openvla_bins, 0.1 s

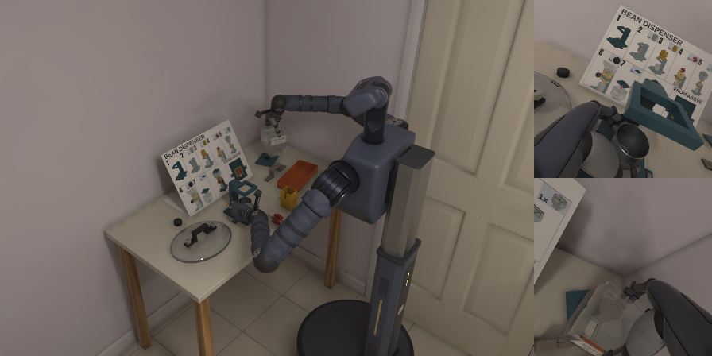R 35 -230 2461, 19 76 62, -40 -52 75, 84, tips 16 -3 124, 24 96 125, 5 96 126, -10 43 56, -22 42 51. L -100 117 2249, 17 -11 98, 98 11 -15, 50, tips 15 -12 124, 24 -77 125, 7 -77 125, -10 -43 56, -22 -42 50. Base. Camera 1441, 0 -82 -57

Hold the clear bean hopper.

128 128 128 128 128 128 185 128 128 128 128 128 128 128 128 128 128 128 128 128 128 128 128 128 128 128 128 128 129 128 132 128 128 126 128 128 126 128 128 128 128 128 128 128 128 128 128
